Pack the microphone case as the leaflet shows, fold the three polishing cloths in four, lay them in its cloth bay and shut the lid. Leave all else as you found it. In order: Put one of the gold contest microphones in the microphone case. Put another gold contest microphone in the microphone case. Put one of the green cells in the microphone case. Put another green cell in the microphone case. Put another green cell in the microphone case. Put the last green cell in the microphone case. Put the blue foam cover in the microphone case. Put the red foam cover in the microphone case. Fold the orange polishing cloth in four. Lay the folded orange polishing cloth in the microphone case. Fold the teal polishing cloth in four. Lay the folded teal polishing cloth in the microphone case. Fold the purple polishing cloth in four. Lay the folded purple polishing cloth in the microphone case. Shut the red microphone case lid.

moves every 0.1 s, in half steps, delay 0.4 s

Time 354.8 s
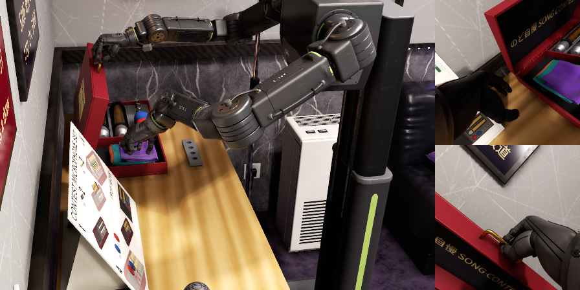C528 R411659673445583486420444481000t512534603i519542605m503540603r492536547l482535543e520644719 L449697602496597524600503501035t512484604i520437605m505437605r492466555l482467550e515637529

R561522510499500506500
R561524510499500506500
R560526509499500506500
R559528510500500507500t502525488
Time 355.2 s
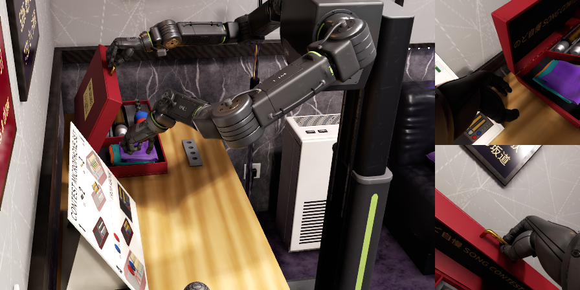C528 R421663676442580486422441481000t512534603i519542605m504540603r492536547l482535543e530646723 L449697602497597524600503501035t512484604i520437605m505437605r492466555l482467550e515637529

R557532508500500507500
R556534509499500506500
R555536508499500506500
R552538507499500506500
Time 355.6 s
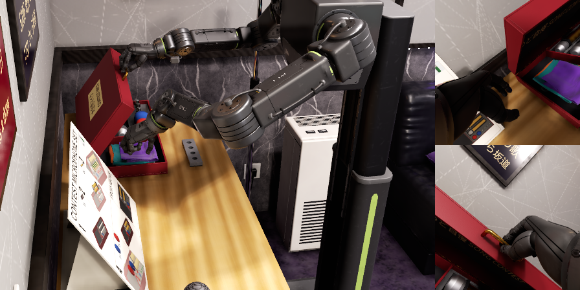C528 R430668678440578485424438482000t512534603i519542605m504540602r492536547l482535543e541650724 L449697602497597524600503501035t512484604i520437605m505437605r492466555l482467550e515637529

R549538507499500506500
R537526503
hold
hold
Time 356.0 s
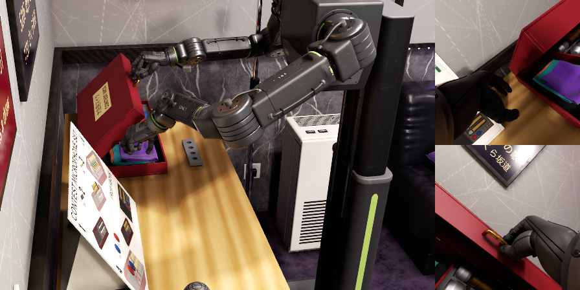C528 R439674680436576485426435482000t511534604i519541605m504540602r492536547l482535543e552655722 L449697602496597524600503501035t512484604i520437605m505437605r492466555l482467550e515637529

hold
hold
R522512499500500503500
R533530501499500506500
